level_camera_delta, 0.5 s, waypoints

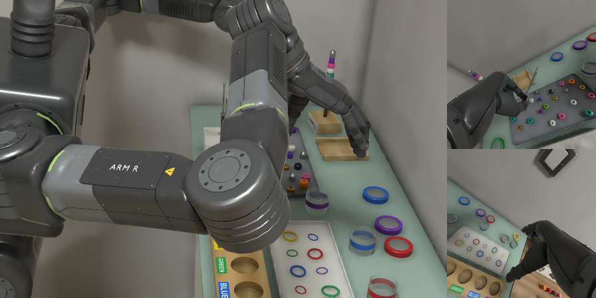R 165 529 987, 0 100 0, 100 0 7, 96, tips 15 -12 123, 21 106 124, 4 106 125, -13 107 122, -28 104 102. L 154 693 1479, 3 98 -17, -99 1 -12, 0, tips 15 -38 124, 16 -56 126, 7 -44 66, -10 -41 59, -21 -41 54. Base. Camera 1584, 2 48 88, 100 -4 0

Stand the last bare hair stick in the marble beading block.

R500500500 L406481507431497492501t501494498i501506498m500500500r500500500l500501501 B500500500
